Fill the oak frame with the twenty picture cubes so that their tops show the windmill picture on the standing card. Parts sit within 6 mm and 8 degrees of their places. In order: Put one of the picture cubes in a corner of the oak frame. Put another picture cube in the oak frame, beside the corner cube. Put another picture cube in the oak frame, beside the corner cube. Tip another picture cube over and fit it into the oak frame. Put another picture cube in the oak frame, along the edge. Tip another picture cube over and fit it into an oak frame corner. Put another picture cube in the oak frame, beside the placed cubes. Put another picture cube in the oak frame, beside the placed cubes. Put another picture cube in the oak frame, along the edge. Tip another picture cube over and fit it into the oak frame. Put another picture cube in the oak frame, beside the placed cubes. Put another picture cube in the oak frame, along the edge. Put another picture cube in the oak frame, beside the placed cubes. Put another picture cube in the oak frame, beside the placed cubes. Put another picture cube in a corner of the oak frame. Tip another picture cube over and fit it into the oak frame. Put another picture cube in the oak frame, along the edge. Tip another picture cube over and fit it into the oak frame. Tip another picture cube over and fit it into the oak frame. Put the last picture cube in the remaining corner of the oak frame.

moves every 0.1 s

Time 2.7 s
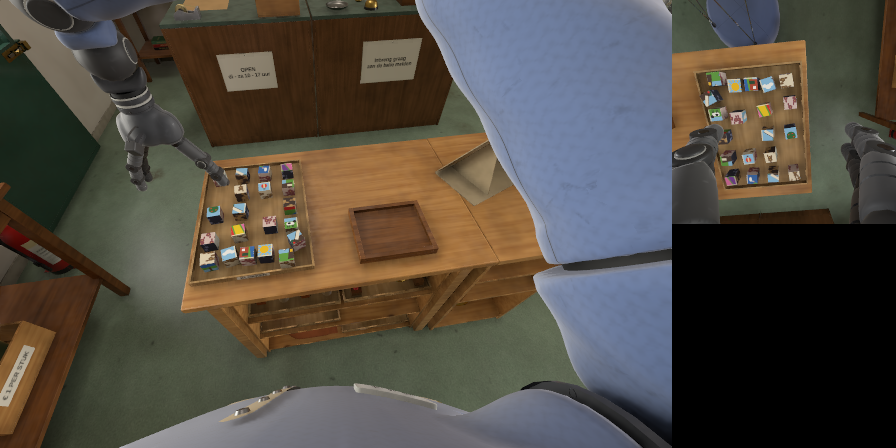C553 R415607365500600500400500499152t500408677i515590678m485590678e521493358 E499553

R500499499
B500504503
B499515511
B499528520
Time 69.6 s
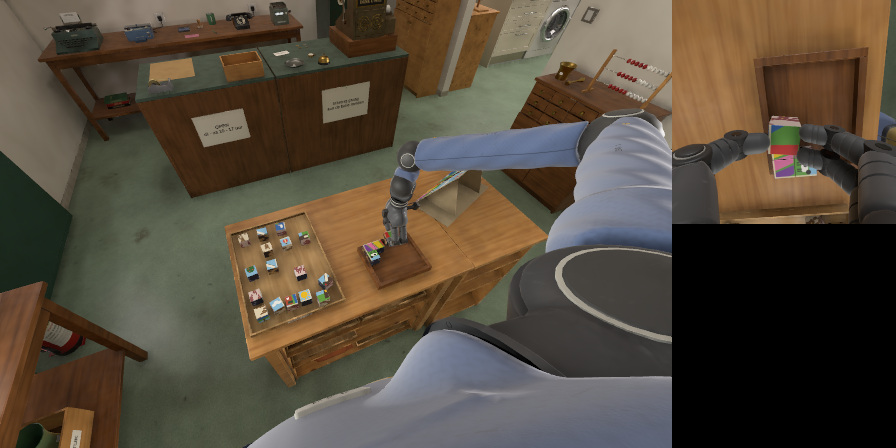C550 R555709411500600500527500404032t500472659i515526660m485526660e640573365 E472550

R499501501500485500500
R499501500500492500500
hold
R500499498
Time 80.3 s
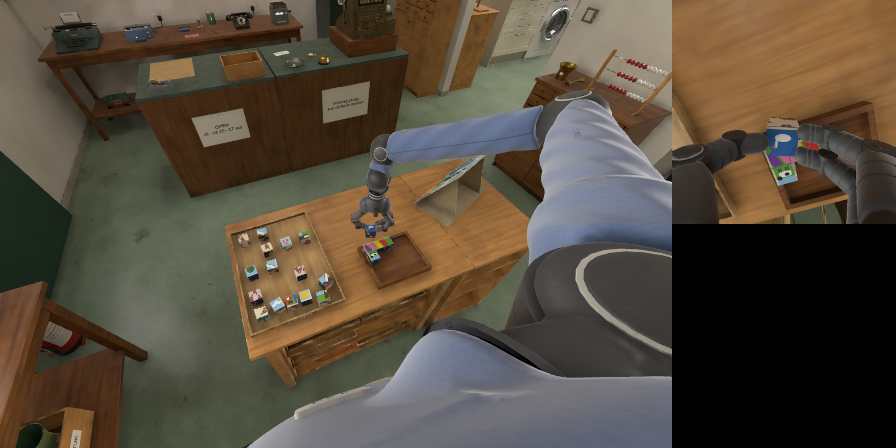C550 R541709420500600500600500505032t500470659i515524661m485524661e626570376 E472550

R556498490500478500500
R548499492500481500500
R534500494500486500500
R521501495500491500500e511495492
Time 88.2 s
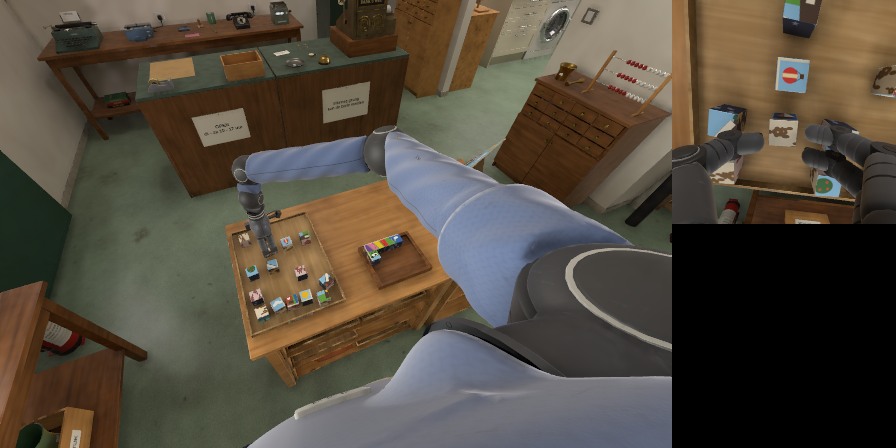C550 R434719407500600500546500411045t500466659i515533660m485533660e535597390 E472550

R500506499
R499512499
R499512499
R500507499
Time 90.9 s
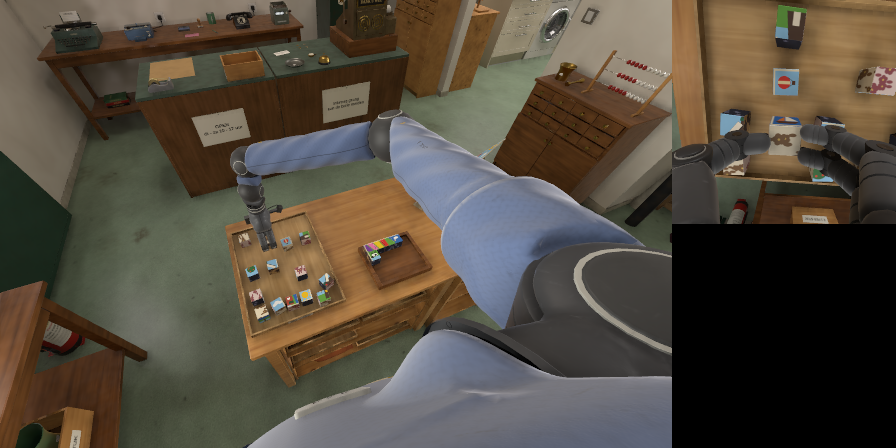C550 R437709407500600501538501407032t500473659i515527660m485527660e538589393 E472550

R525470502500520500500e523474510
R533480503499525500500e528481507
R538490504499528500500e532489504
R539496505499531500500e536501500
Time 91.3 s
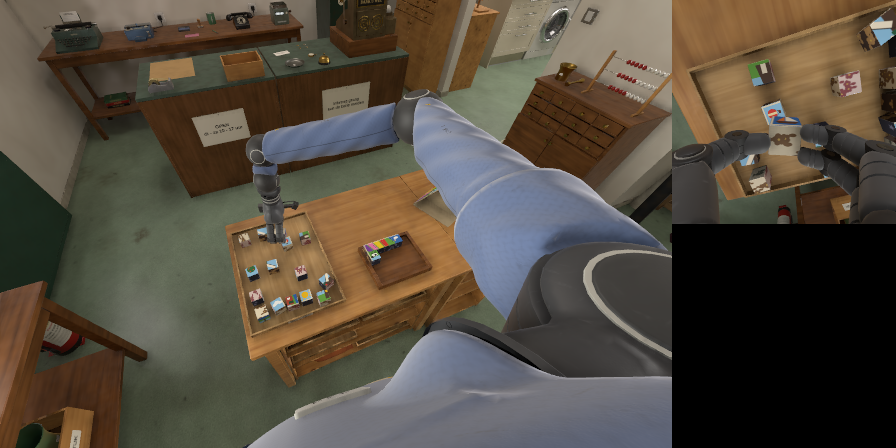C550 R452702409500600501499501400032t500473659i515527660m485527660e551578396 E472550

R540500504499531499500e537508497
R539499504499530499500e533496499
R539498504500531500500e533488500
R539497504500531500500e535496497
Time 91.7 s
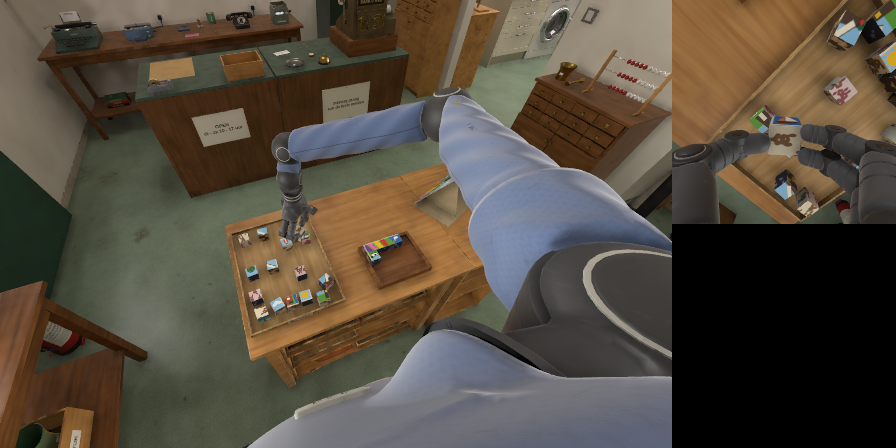C550 R470702411500600501452500412032t500473659i515527660m485527660e567577396 E472550

R540498503499531500500e538502494
R540499504499530500500
R539499505500530500500
R539499504500531499500
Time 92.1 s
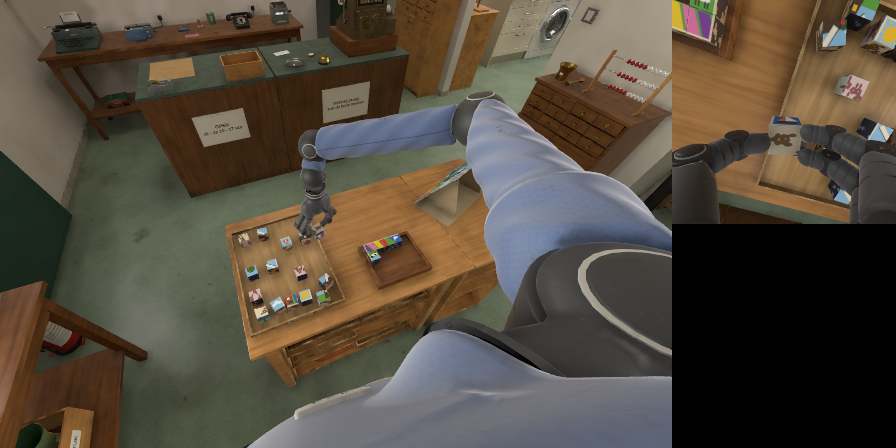C550 R487702414500600500417500444032t500473659i515527660m485527660e585578392 E472550

R540499503500531499500
R539498504500530500500
R539498503500530500500e534497489
R539498504500530500500i500496499m500494497
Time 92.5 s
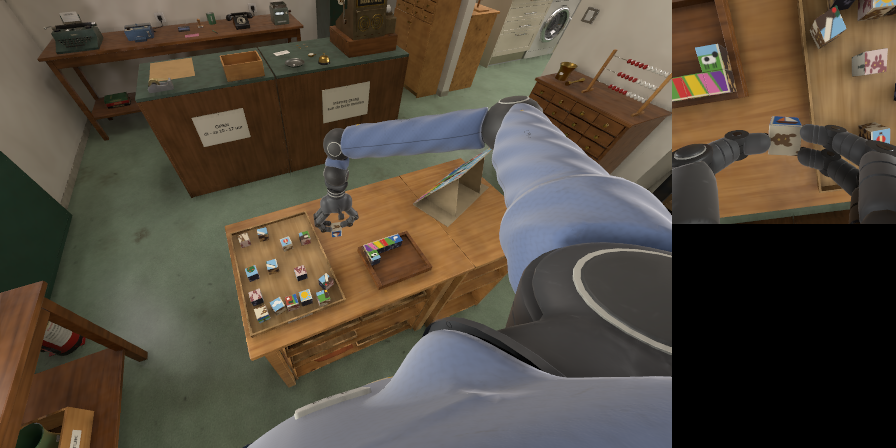C550 R505702416500600500401500489032t500473659i515527660m485527660e600578388 E472550

R539498505500530500500
R539499504500531500500
R539499503500531500500
R540498504500531500500
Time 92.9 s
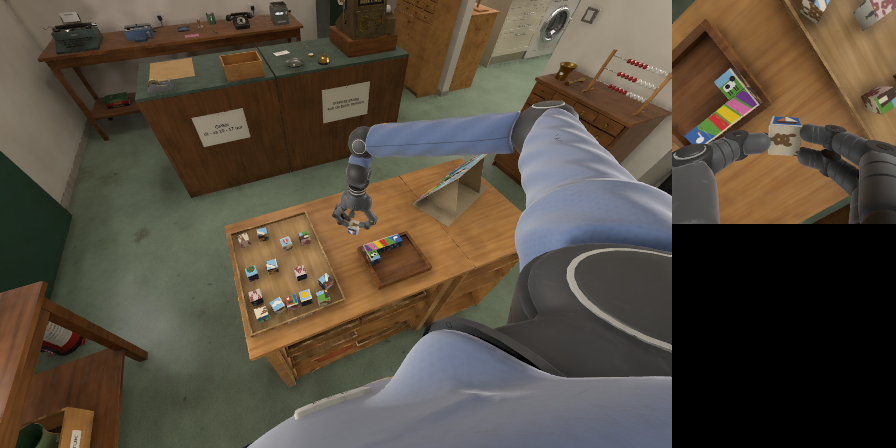C550 R523702419500600500407500536032t500473659i515527660m485527659e615577381 E472550

R540498504499530500500
R539498504498530501500
R540498505495530505500
R541498505491530510500
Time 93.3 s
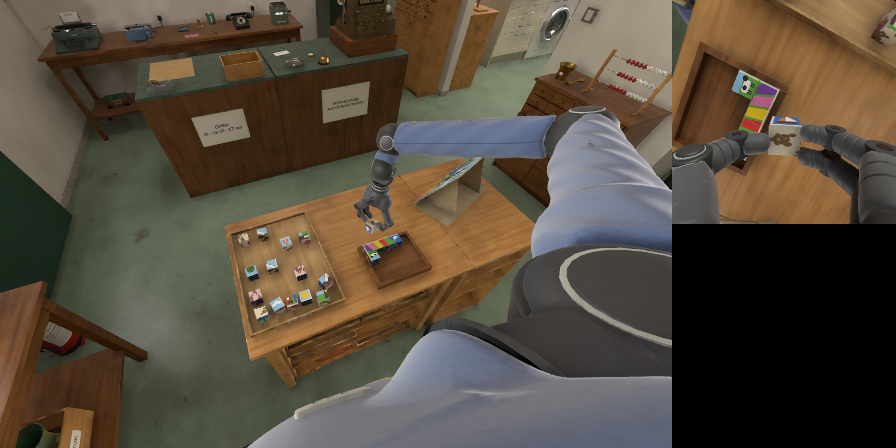C550 R541702421494600495434500575032t500473659i515527660m485527659e629576373 E472550

R542498505489530515500
R542499504489530520500
R542499504491530523500
R541499504493529525500
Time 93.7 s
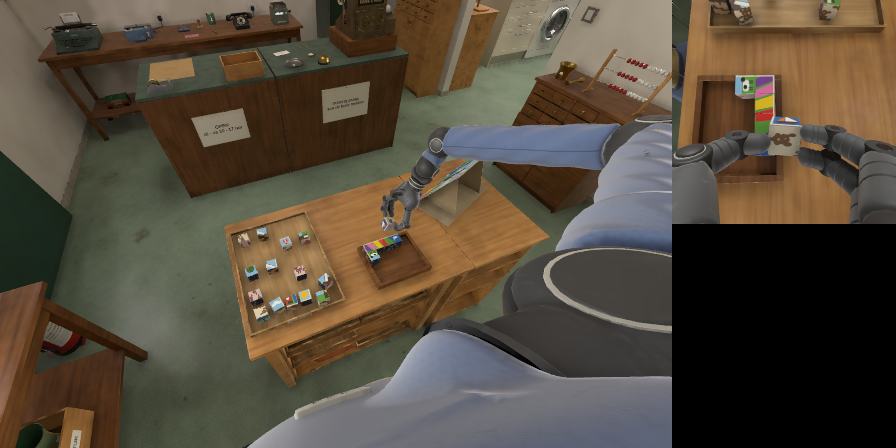C550 R558702423461592490475501597032t500473659i515527660m485527659e649572357 E472550

R537499503497526525500
R533499502500523523500
R529498501501521522500
R526500500503519520500
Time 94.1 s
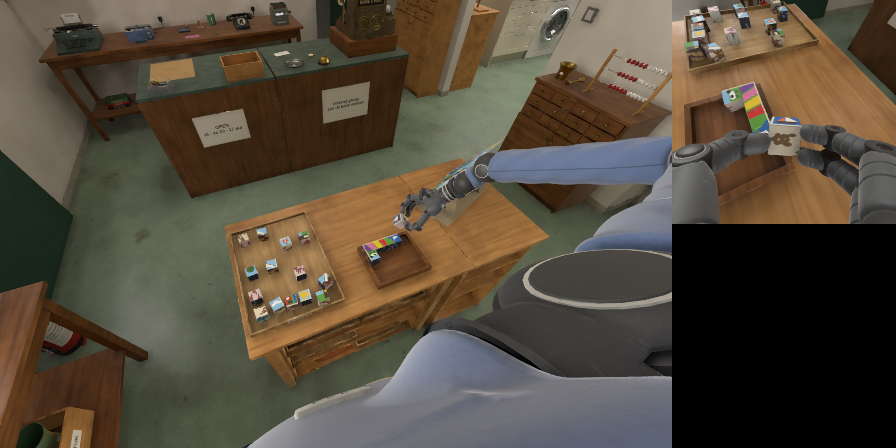C550 R571703426433574506510501599032t500473659i515527660m485527659e663566342 E472550

R525501500504518518500
R524501499505518518500
R524503499506518517500
R523506498507519516500
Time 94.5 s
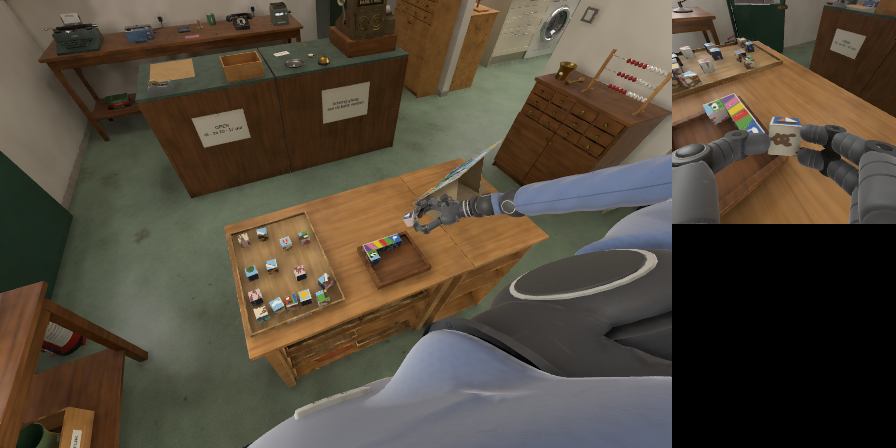C550 R581704427423556530536500593032t500473659i515527660m485527659e669563335 E472550

R522509498508519515500
R523512498509520515500
R526518500511522514500
R528525499512524513500e486561497
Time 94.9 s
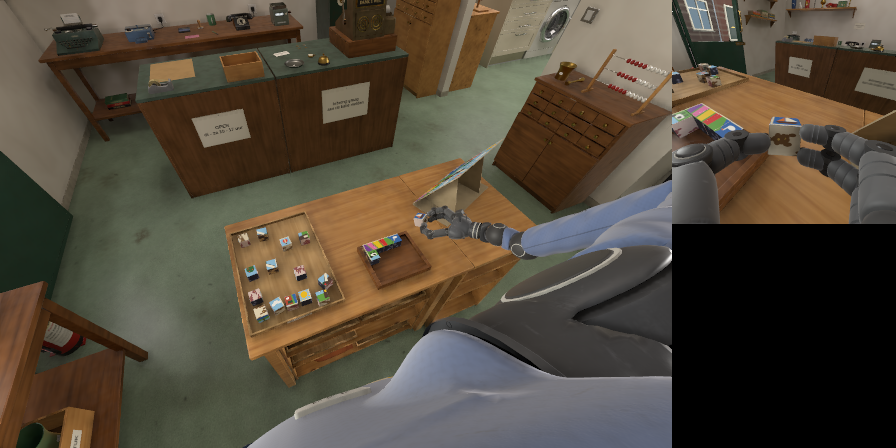C550 R593710429427535559563500578032t500473659i515527660m485527659e668574333 E472550

R522522498510520510500
R513517498507515507500e490547491
R510515498505512504500e494541486
R508512498504509503500e495533486
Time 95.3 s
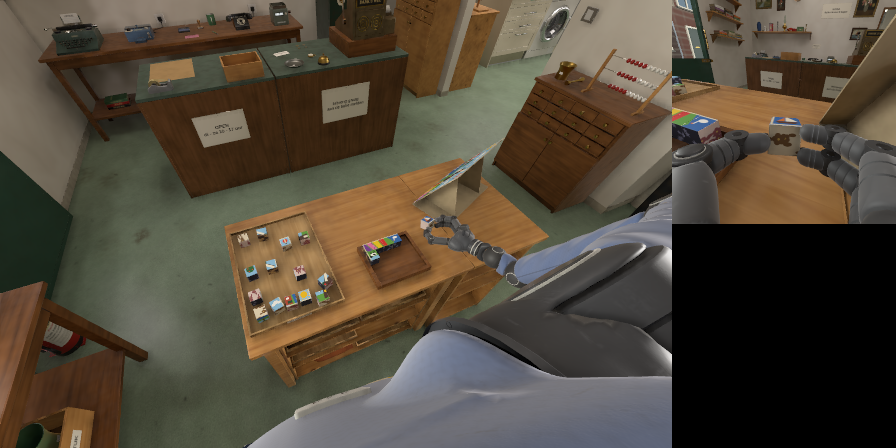C550 R600717429438524575577500564032t500473659i515527660m485527659e664592329 E472550

R504508498503506501500e496524490
R502505499
hold
R499499499501501500500
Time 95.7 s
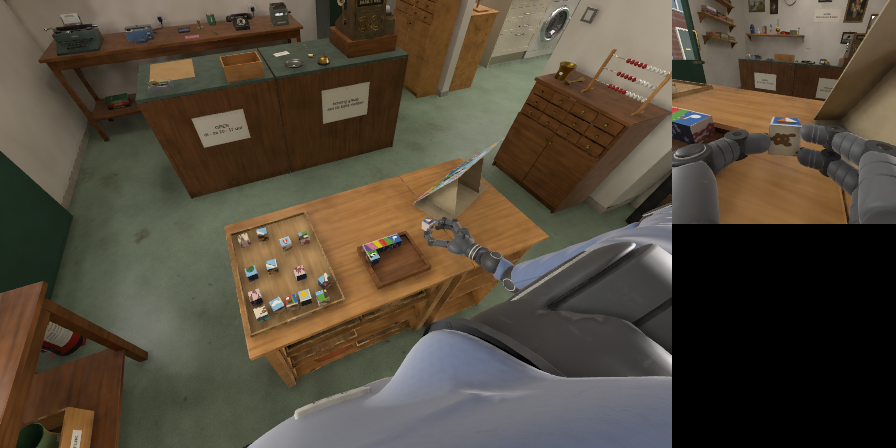C550 R602720429441521578580500560032t500473659i515527660m485527659e664597327 E472550

hold
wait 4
R499498499
hold
hold
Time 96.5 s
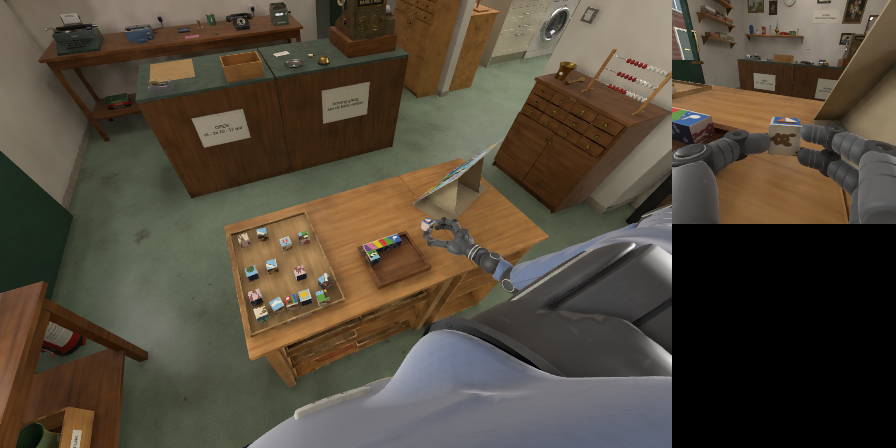C550 R601720429442521579580499560032t500473659i515527660m485527659e664597327 E472550

R499504498500501501500
R498511497
R499515497e493522493
R500515498e494520491
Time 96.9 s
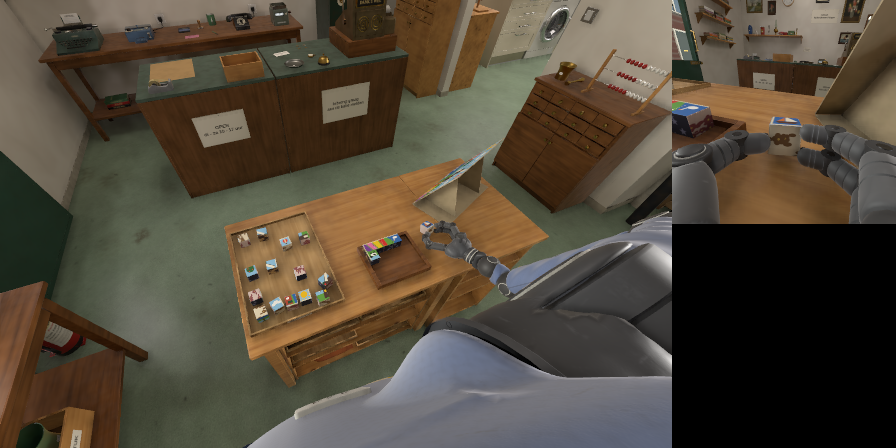C550 R601726429442520579581500559032t500473659i515527660m485527659e662603325 E472550

R500511498e494518494
R499506499e496511495
R500502499e497507498
Re497505500
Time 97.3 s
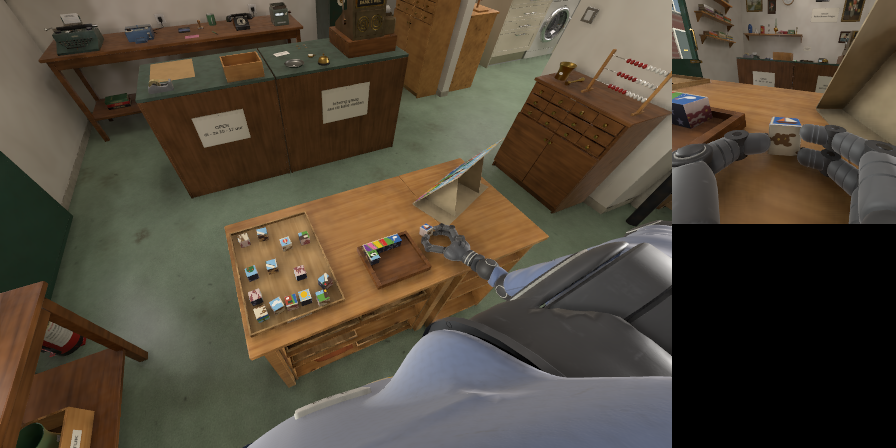C550 R601729428442520579581500559032t500473659i515527660m485527659e661607324 E472550

hold
R499498499499500500500
hold
hold
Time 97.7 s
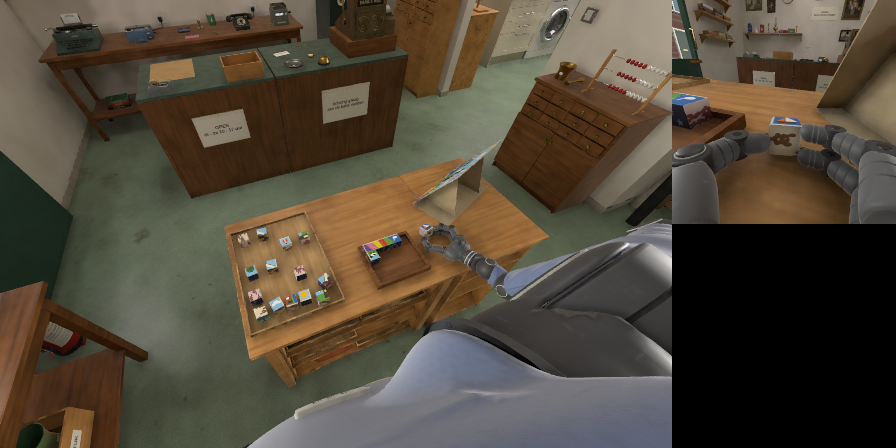C550 R601729429442521579581501559032t500473659i515527660m485527659e661606324 E472550

Rt500505497i500498500m500496499
Rt500502499i500499500m500499500
Rt500499500i500501500m500501500
Rt500497500i500502499m500502499
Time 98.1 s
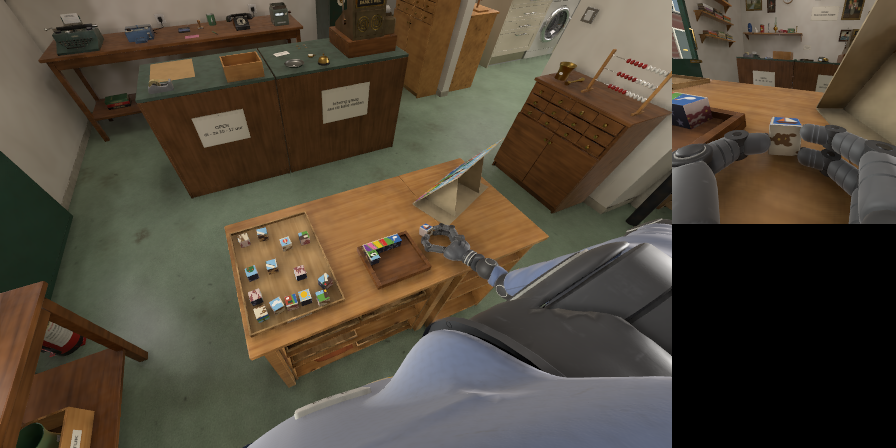C550 R601729429442521579581501559033t500473659i515528660m485528659e661606324 E472550

Rt500496500i500504499m500504499
Rt500492500i500507501m500507502
Rt500491504i500508504m500508505
hold
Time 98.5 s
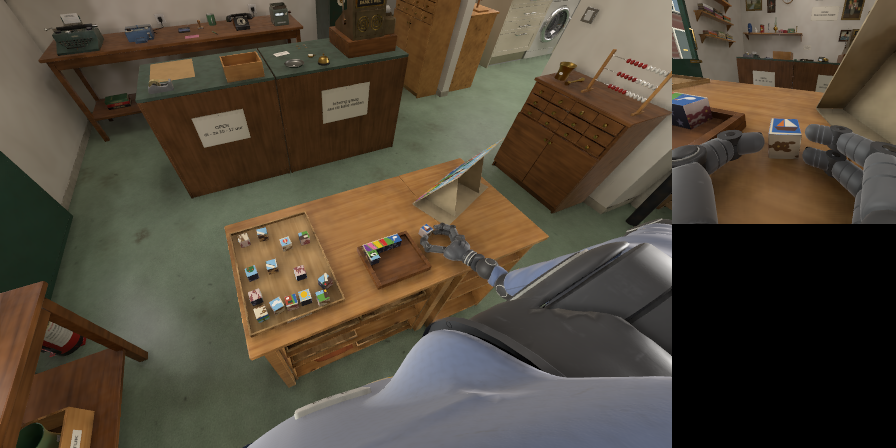C550 R601729429442521579581501559049t500464661i515535662m485535662e661606324 E472550

hold
hold
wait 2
R499496499
R499493499
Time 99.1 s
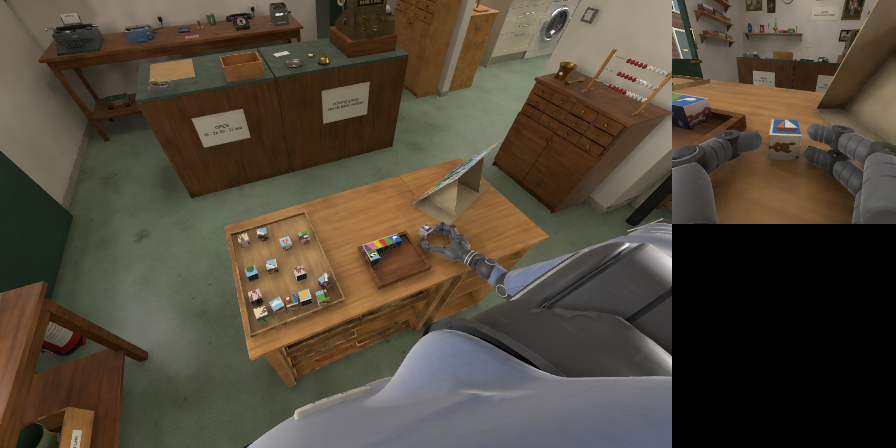C550 R601728429442521579581501559053t500462663i515537664m485537664e661606324 E472550

R500488499
R500477499499500499500
R499469499497500497500
R498469500492500494500
